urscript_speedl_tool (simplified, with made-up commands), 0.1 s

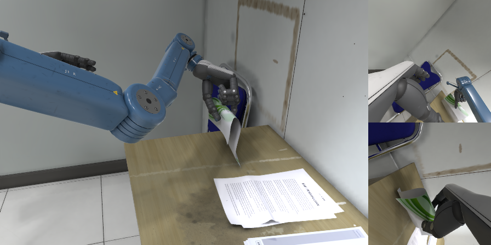R 137 486 1027, 14 77 -62, 97 1 24, 15, tips 22 41 177, 22 93 179, 9 62 105, -14 57 94, -30 55 84. L -377 357 1132, 93 19 -32, -31 -6 -95, 136, tips 21 15 175, 30 -148 177, 6 -149 178, -18 -150 173, -40 -147 146. Camera 1380, 0 45 89, 100 0 0

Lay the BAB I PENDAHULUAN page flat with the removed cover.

right: speedl(in_tool([0.069, -0.178, 0.089, 0.00, 0.00, 0.00]), a=5)
right: rq_move(227)
right: set_thumb([0.000, 0.000, 0.000])
right: set_index([0.000, 0.000, 0.000])
right: set_middle([0.000, 0.000, 0.000])
right: set_ring([0.000, 0.000, 0.000])
right: set_little([0.000, 0.000, 0.000])
left: speedl(in_tool([0.004, 0.008, -0.004, 0.00, 0.00, 0.00]), a=5)
left: rq_move(0)
left: set_thumb([0.000, 0.000, 0.000])
left: set_index([0.000, 0.000, 0.000])
left: set_middle([0.000, 0.000, 0.000])
left: set_ring([0.000, 0.000, 0.000])
left: set_little([0.000, 0.000, 0.000])
